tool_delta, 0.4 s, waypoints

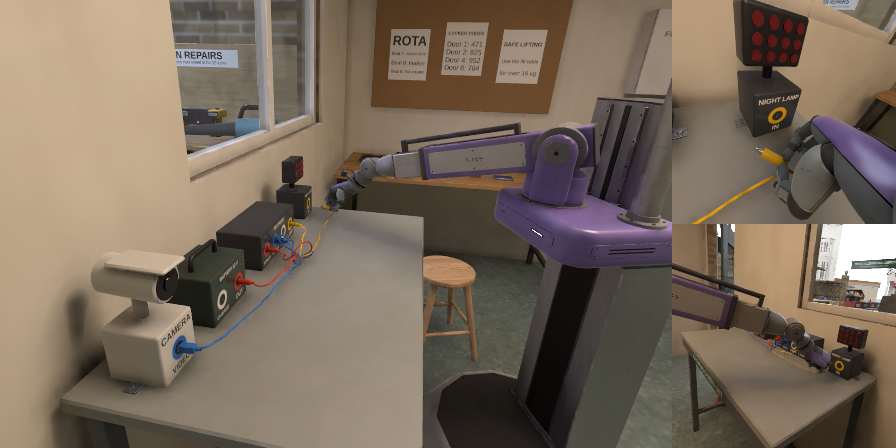R -11 472 1319, -38 90 -22, -47 1 88, 0, tips 18 37 105, 20 54 103, 7 32 70, -8 29 64, -18 30 57. Base. Camera 514, 1 37 93, 100 -3 0

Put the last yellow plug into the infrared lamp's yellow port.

R492528499475497552501t501508495i500495498m500500500r500500499l501500501 B500500500
